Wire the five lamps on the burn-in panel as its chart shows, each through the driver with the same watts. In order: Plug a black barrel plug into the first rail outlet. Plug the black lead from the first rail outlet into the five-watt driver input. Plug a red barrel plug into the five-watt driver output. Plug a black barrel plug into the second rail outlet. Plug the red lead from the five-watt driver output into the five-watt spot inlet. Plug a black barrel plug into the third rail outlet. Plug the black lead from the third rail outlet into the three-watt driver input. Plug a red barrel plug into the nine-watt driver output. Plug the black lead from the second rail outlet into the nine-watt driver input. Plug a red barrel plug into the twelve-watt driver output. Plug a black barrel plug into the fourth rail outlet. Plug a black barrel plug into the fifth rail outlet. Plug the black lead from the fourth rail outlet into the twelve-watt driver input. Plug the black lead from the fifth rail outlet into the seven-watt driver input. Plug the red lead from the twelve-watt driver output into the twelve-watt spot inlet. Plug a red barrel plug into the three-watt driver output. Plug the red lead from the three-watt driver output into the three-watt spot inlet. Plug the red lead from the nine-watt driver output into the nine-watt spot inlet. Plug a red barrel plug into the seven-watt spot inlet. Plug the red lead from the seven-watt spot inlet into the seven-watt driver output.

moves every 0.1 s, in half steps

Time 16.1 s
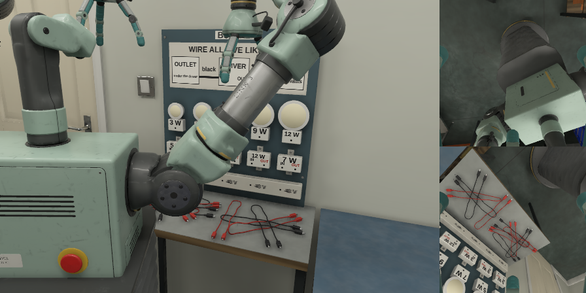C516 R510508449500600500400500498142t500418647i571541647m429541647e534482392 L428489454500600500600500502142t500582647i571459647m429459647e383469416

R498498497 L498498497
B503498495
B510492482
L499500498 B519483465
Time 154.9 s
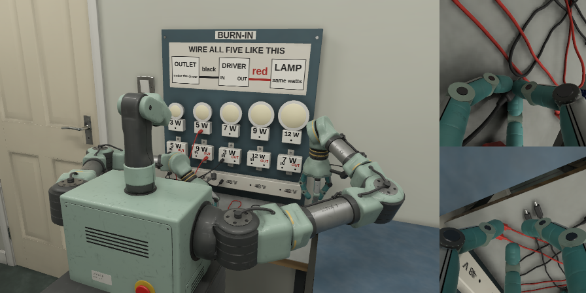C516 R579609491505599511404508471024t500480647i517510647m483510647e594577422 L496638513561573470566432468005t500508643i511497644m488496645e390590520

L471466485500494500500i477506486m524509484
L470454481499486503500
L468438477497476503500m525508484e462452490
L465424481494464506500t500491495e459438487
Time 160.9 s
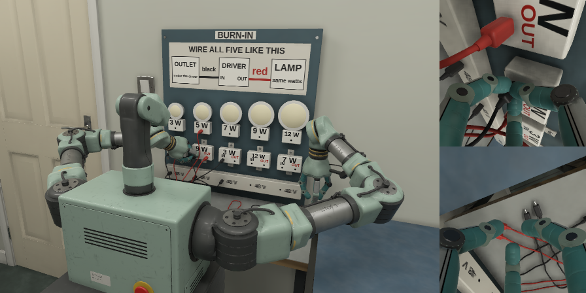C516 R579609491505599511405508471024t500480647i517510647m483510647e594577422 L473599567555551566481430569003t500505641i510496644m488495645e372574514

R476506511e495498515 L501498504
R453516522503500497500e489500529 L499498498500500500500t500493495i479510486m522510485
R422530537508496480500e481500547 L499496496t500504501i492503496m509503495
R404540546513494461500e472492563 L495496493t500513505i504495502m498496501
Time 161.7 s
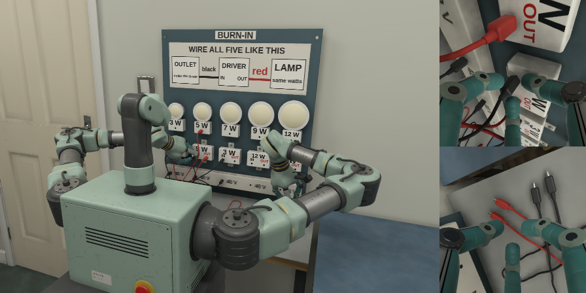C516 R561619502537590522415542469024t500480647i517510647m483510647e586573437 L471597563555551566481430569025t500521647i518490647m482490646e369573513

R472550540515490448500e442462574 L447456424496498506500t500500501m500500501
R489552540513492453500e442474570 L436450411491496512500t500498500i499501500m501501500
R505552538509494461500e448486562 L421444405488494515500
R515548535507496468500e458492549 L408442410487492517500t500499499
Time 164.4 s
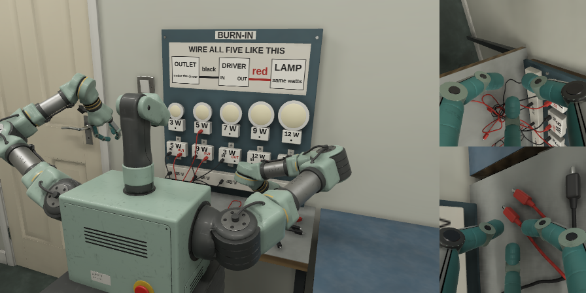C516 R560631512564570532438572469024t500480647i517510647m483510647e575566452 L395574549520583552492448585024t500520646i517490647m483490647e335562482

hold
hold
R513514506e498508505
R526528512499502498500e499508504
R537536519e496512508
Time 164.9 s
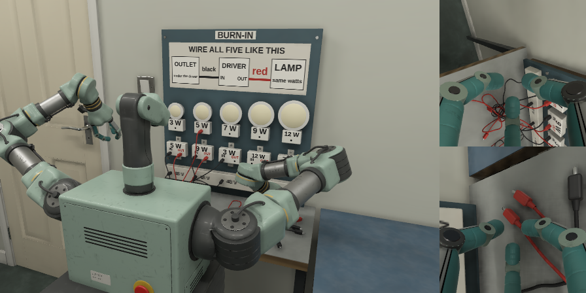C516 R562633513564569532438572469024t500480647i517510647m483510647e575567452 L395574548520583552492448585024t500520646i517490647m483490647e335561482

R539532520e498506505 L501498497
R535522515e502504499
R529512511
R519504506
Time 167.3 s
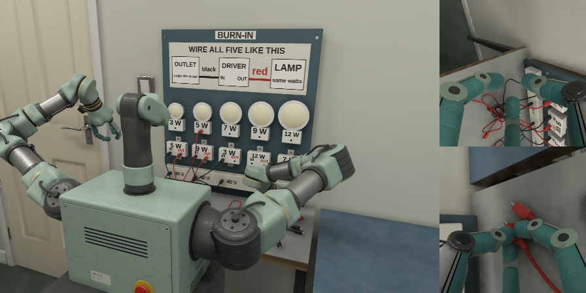C516 R568634514565569532438572469004t500494643i512503645m489503645e576565450 L395574548520583552492448585024t500520646i517490647m483490647e335562482

R474428463500480500500
R457408463501470502500
R435396466503458501500
R413392476504448501500
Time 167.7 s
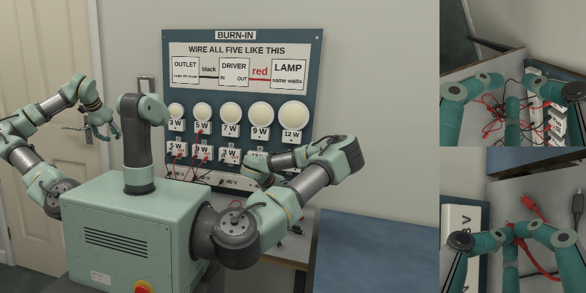C516 R560620509558569543444572460004t500494643i512503645m489503645e578557443 L395574548520583552492448585024t500520646i517490647m483490647e335562482

R399396492506440498500
R390404514507438495500
R395414538506438494500
R415426569508442493500e484482510
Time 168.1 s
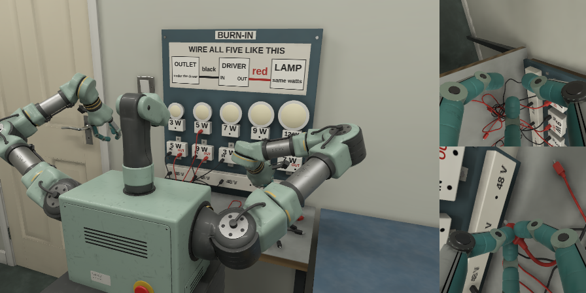C516 R545607511544566560459575447004t500494643i512503645m489503645e577549439 L395574548520583552492448585024t500520646i517490647m483490647e335562482

R444440593510448492500e492502514
R479460601509458495500e500518513
R504476594507470495500
R518490579506482498500
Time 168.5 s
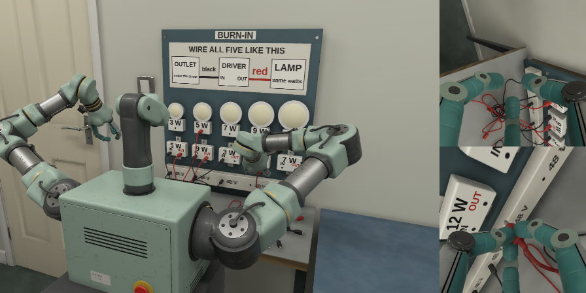C516 R538599528529562573477578442004t500494643i512503645m489503645e575550441 L395574549520583552492448585024t500520646i517490647m483490647e335562482

R521494558
R515498535
R508498516502498499500
hold
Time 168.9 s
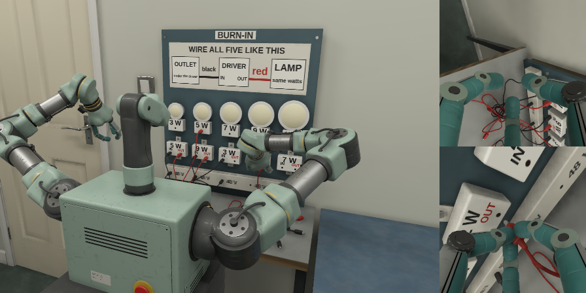C516 R540599534528561574479579443004t500494643i512503645m489503645e576552443 L395574549520583552492448585024t500520646i517490647m483490647e335562482

hold
hold
R503498497
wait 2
R503496501498498501500
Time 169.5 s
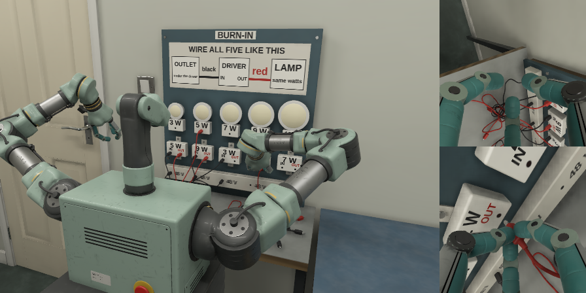C516 R541599534527561574479579443004t500494643i512503645m489503645e576553443 L395574548520583552492448585024t500520646i517490647m483490647e335562482

R505494507497496503500
R507494512495496504500
R508494516
R508496516498498501500
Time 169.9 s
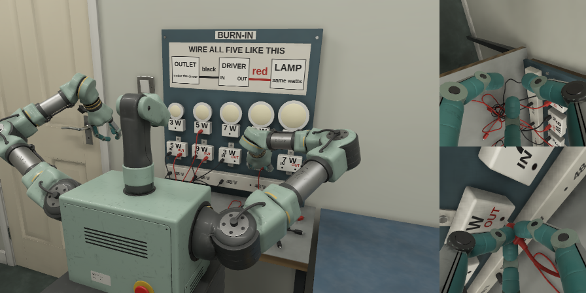C516 R541598537525563573479578440004t500494643i512503645m489503645e576553443 L395574548520583552492448585024t500520646i517490647m483490647e335562482

R505498515
R504498511
R505498507
hold
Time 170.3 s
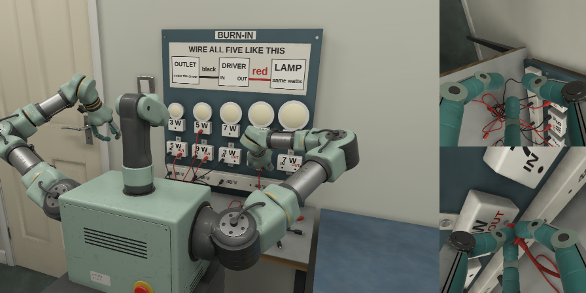C516 R542598538525563573480578440003t500495643i512504645m489504645e576554444 L395574548520583552492448585024t500520646i517490647m483490647e335562482

hold
hold
hold
hold
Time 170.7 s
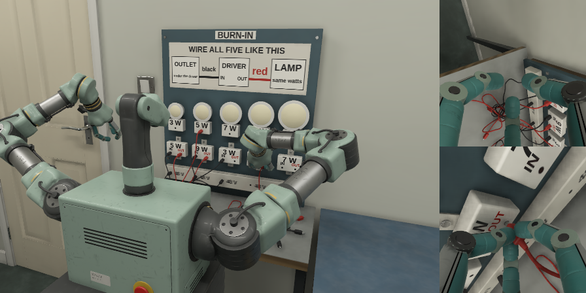C516 R542598538525563573480577440003t500495643i512504645m489504645e576554444 L395574548520583552492448585024t500520646i517490647m483490647e335562482

R504500505t500512493i474488482m525488482
R506500511t500513491i473487480m527487480
R507500514
R508502516t500513492
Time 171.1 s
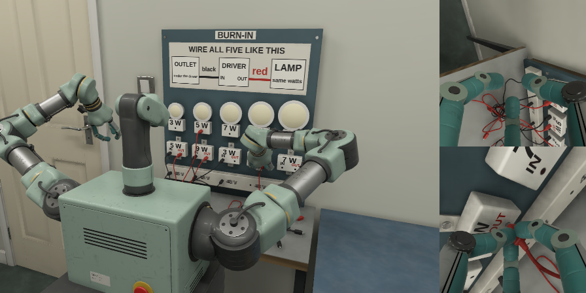C516 R542598539525563573480577440003t500496642i512504645m489504645e575554445 L395574548520583552492448585024t500520646i517490647m483490647e335562482

R508502516
R509502518 L502498499498500501500
hold
hold
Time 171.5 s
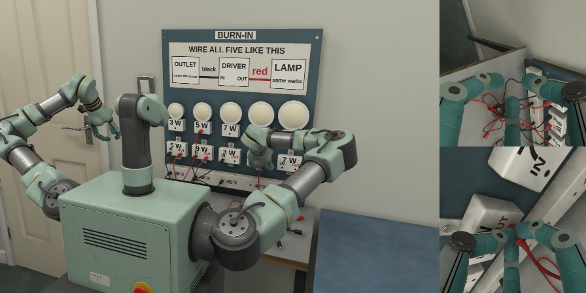C516 R542598540525563573479577440003t500496642i511504645m489504645e575554445 L395574548519583552492449586024t500520646i517490647m483490647e336561483

hold
hold
R505500502t500510493i476488484m523488484
R503498497500500500500t500504497i489495494m511495494
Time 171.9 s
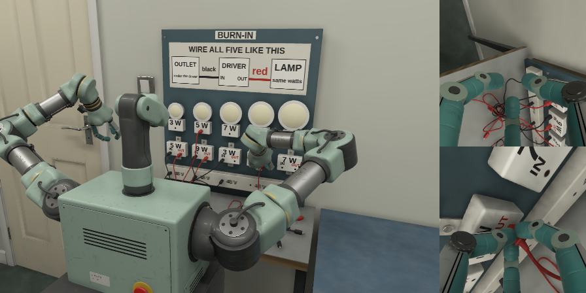C516 R542598540525563573479577440003t500496642i512504645m489504645e575555445 L395574548519583552492449586024t500520646i517490647m483490647e336561483

R502498495t500499500i501500500m500500501
R499496492t500498500i501501500m499501500
R497488480t500497500i502501500m498501500
R492478467501500502500t500496500i503502500m497502499
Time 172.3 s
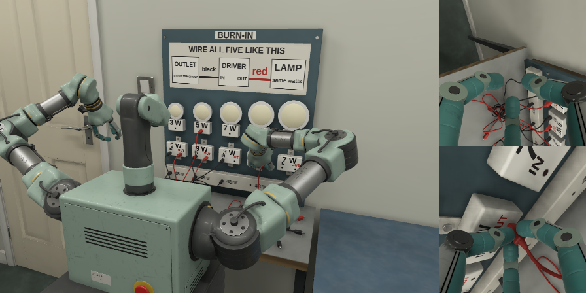C516 R542598539525564573479577440009t500493642i514505646m486505646e575554445 L395574549519584551492449586024t500520646i517490647m483490647e336561482

R487464452499504504500t500492502i504504500m497504500
R483456440497508510500t500491503i502503500m497504500
R477448425491522522500t500492504i501503501m498503501e496454472
R476444411486534537500t500495503
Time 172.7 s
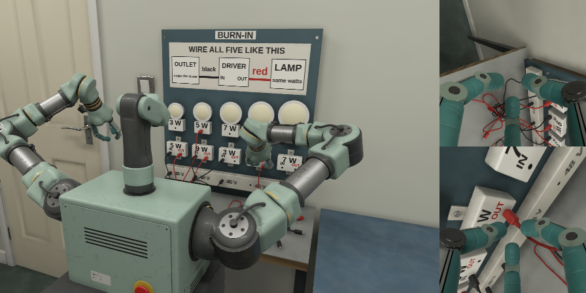C516 R539591530525567570470574440021t500483646i517509646m483509646e576549440 L395574548519583552492449586024t500520646i517490647m483490647e335561482

R479448401482546545500t500497502
R486460399480554550500t500498500
R501482404477560549500
R515502412477562547500t500499500
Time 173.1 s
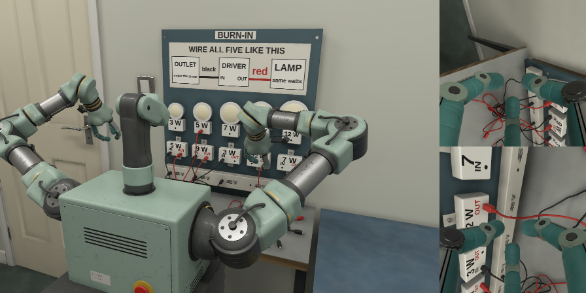C516 R537586514524580556436556447023t500481646i517510647m483510647e576543435 L395574548519583552492449586024t500520646i517490647m483490647e335561482

R528524424476566545500
R534542436476566541500
R540556451476570539500
R543564461476570534500
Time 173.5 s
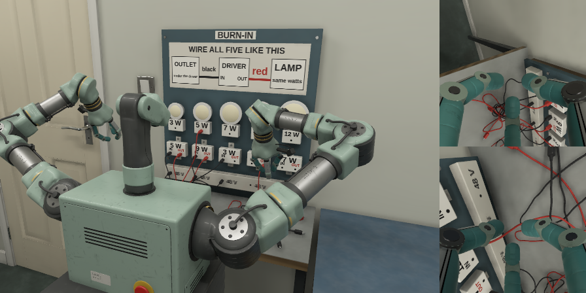C516 R542593504521591537411533470023t500480647i517510647m483510647e579546433 L395574548519583552492449586024t500520646i517490647m483490647e335561482

R546570468475572530500
R547574470474572527500
R547582472474574522500
R545588473473574518500
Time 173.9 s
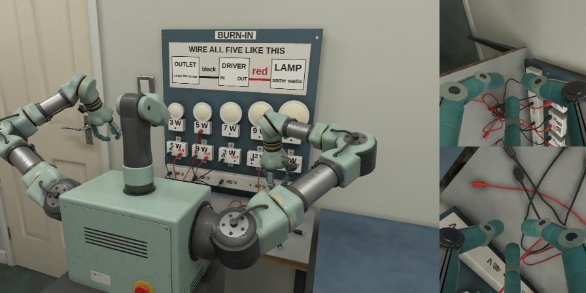C516 R549604500518597518402518500023t500480647i517510647m483510647e582553434 L395574548519583552492449586024t500520646i517490647m483490647e335561482

R542592476475570513500
R537592480477562508500
R530584483481548505500
R523572487486534503500
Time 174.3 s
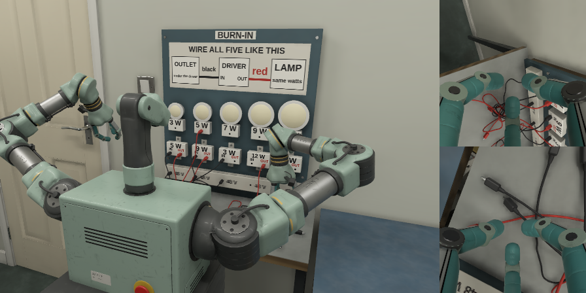C516 R555620496514599498407514534023t500480647i517510647m483510647e584561437 L395574548519583552492449586024t500520646i517490647m483490647e335561482

R514546491492520503500
hold
R503508497500504500500
R501500497
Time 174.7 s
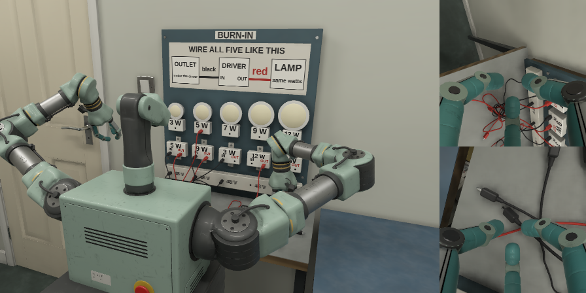C516 R556625495513599495409514540023t500480647i517510647m483510647e584565437 L395574548519583552492449586024t500520646i517490647m483490647e335561482

hold
hold
R503510497501496502500
R505522496501494502500
R506534494501492504500
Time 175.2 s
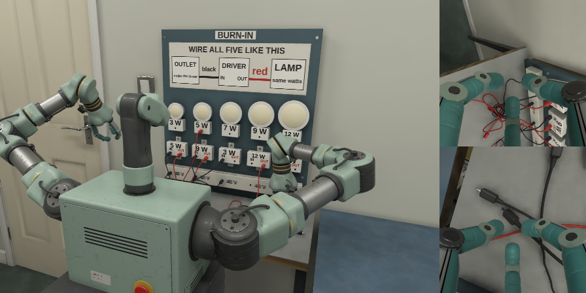C516 R557627495513599495409514538023t500480647i517510647m483510647e585566437 L395574548519583552492449586024t500520646i517490647m483490647e335561482

R509536495502490506500
R508538493
R509534495501492504500
R508532493
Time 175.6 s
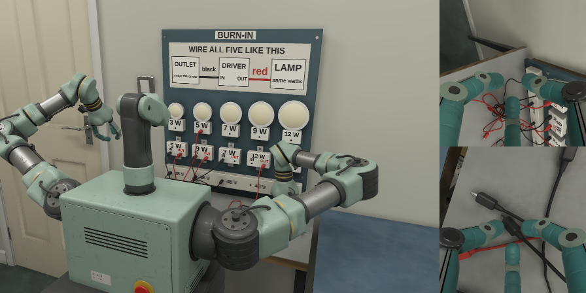C516 R558633494511599496407511534023t500480647i517510647m483510647e587570436 L395574548519583552492449586024t500520646i517490647m483490647e335561482

R509524495
R507516495
hold
hold
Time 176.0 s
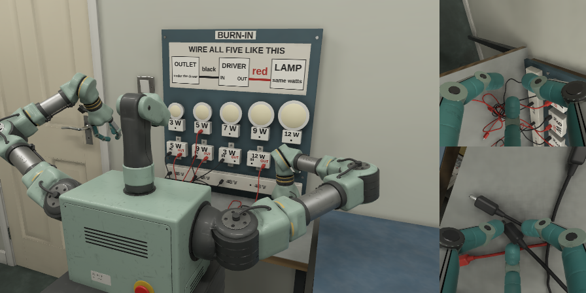C516 R559636494511599496406511533023t500480647i517510647m483510647e587572435 L395574548519583552492449586024t500520646i517490647m483490647e335561482

Rt500504500i497498500m504498500
R499500498t500505500i496498500
R499502498t500505500i496497500m504498500
Ri498499500
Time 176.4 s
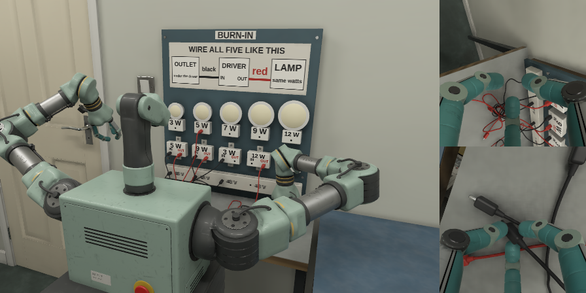C516 R559636494511599496406511533015t500485647i514508647m486508647e587572435 L395574548519583552492449586024t500520646i517490647m483490647e335561482

R499502498t500504498i494496497m507496497
Rt500511494i485491491m516491491
Rt500518489i477487483m523487483
R501500497i476488483m522488484
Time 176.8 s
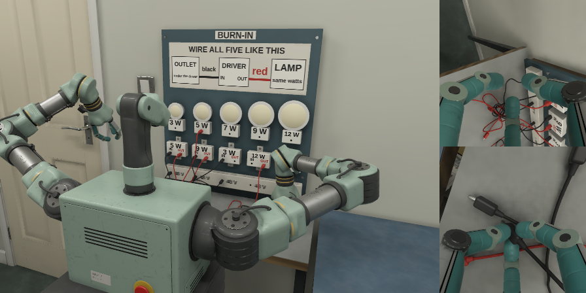C516 R559636494511599496406511533007t500490643i512505645m489504645e587572435 L395574548519583552492449586024t500520646i517490647m483490647e335561482

Ri477489484m522490485
Rt500511494
Rm522492486
Ri477491485
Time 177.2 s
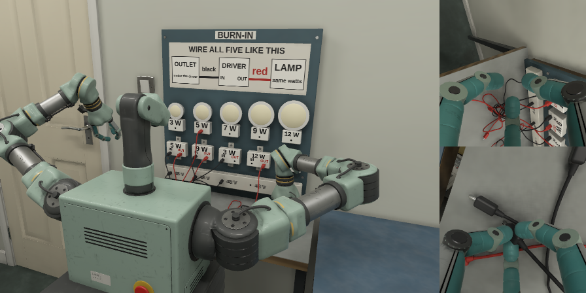C516 R559636494511599496406511533006t500491643i512505645m489504644e587572435 L395574548519583552492449586024t500520646i517490647m483490647e335561482

hold
R499494496
R494480494500498500500e496484501
R486468492502496499500e496476499
R481458490502494499500t500504498i482495490m517496491
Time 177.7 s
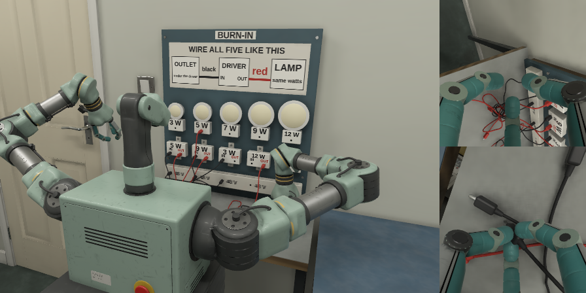C516 R558635494511599496406511533006t500492643i512505645m489504644e587571435 L395574548519584551492449586024t500520646i517490647m483490647e335561482

R471452489505486496500m517497491
R454444491507474491500
R435440496512456485500t500504498
R416442503513440478500i481496489
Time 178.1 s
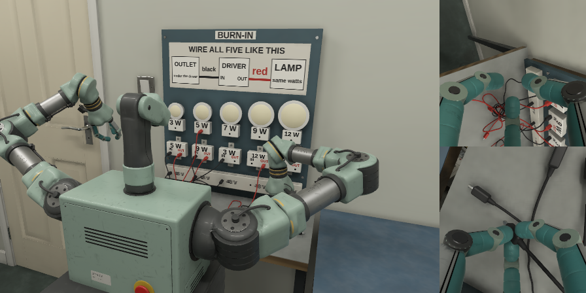C516 R552626493515599501403514522006t500492643i512505645m489505645e585565436 L395574548519583552492449586024t500520646i517490647m483490647e335561482

R404450511516430473500m518497490
R399460515516424467500
R403470520514422463500t500503499
R406476523511422460500i480495489
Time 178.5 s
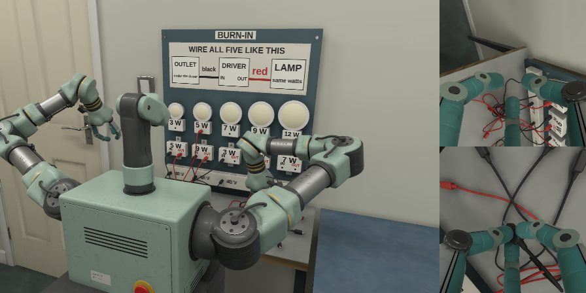C516 R537619496528594518406530485007t500492643i512505645m489505645e577556444 L395574548519583552492449586024t500520646i517490647m483490647e335561482

R413484530508424457500m519496490
R417488536506426453500t500504498i479495488m520496489
R430496547505430449500t500506497i476493486m522495487
R445506560502432448500t500507496i474492483m525493484
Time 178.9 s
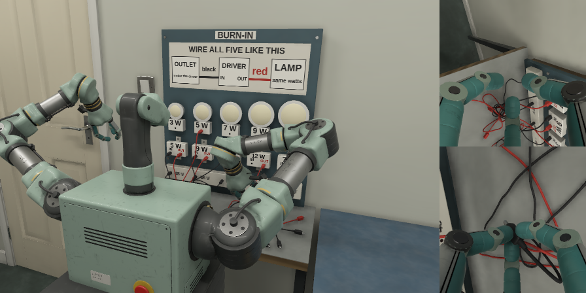C516 R524617502539585535429552452006t500492643i512505645m489505645e563548454 L395574548519583552492449586024t500520646i517490647m483490647e335561482

R467514574501434444500t500508496i473491482m526493483
R490522583500436441500t500507496
R508522591498438437500
R521520599496442436500
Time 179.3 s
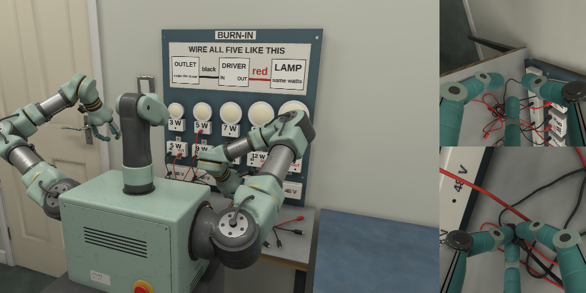C516 R521620515549571551470568434006t500493643i512505645m489505645e549545462 L395574548519583552492449586024t500520646i517490647m483490647e335561482

R526514601495450438500t500512493i477488485m522488485e434500535
R529510598495460446500
R529504585496470459500
R529500573499482473500i477489484
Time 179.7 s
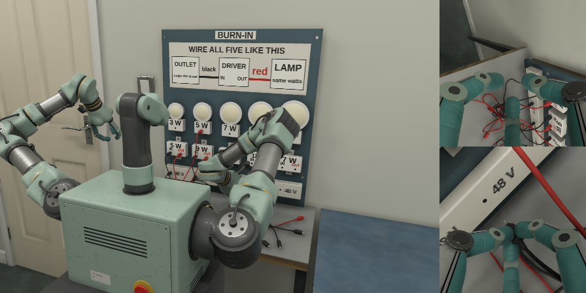C516 R524622530555558561505570429005t500493643i512504645m489504645e540545467 L395574548519583552492449586024t500520646i517490647m483490647e335561482

R523498551499490485500
R515498529t500510495i479491487m520491488
Rt500507496i483493490m516493491
R501498502
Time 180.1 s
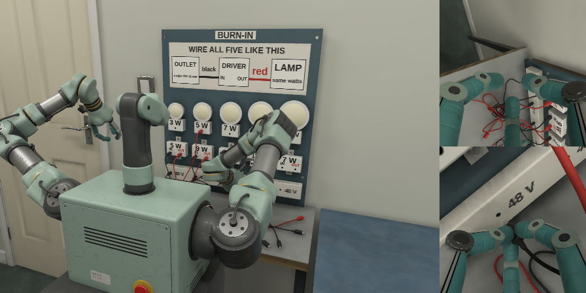C516 R528622538556553563516568428005t500492643i512504645m489504645e539547468 L395574548519583552492449586024t500520646i517490647m483490647e335561482

Rt500507496
hold
hold
R503498503506498498500
R505500507511498496500
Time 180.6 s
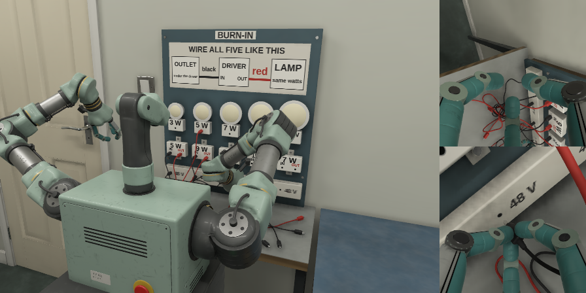C516 R528622539556552564517569429006t500492643i512504645m489504645e539547468 L395574548519583552492449586024t500520646i517490647m483490647e335561482

R507500512
R507500514
R508498516
R507496514
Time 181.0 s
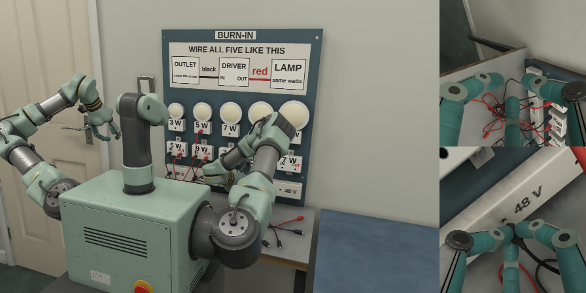C516 R529622542556549566518571432006t500492643i512504645m489504645e539548469 L395574548519583552492449586024t500520646i517490647m483490647e335561482

R505496509
Rt500508495i482492489m518492489
Rt500510494i480490487m520491487
Rt500511493i477489485m522489485
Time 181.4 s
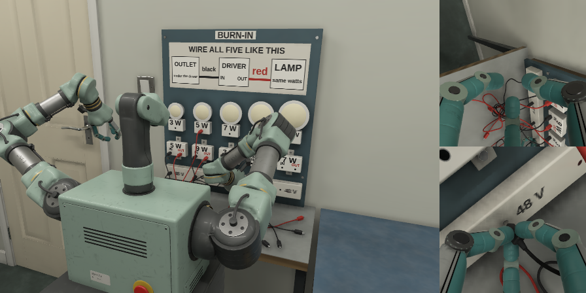C516 R529622542556549566518571432005t500493643i512505645m489504645e539549470 L395574548519583552492449586024t500520646i517490647m483490647e335561482

Rt500512493i476488484m523489484
hold
R505498502t500514492i474487481m525487482
R506498506m526487481
R508498510i473486480
R509498514
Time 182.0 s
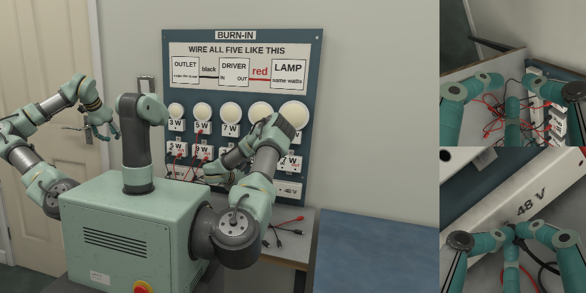C516 R529622542556549566518571432004t500494643i512505645m489504645e539549470 L395574548519583552492449586024t500520646i517490647m483490647e335561482

R510500516
R510500516
R510500516
hold
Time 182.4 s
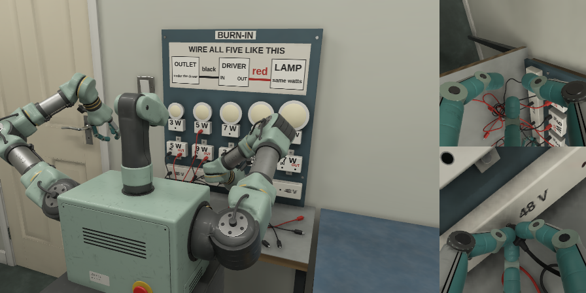C516 R529622544556549566518571432004t500495642i512505645m489505645e539550470 L395574548519583552492449586024t500520646i517490647m483490647e336561483

hold
hold
R505500502t500509495i478489486m521489486
R501498497t500503498i492496496m507496496
R501498496t500499500i501500500m499500500
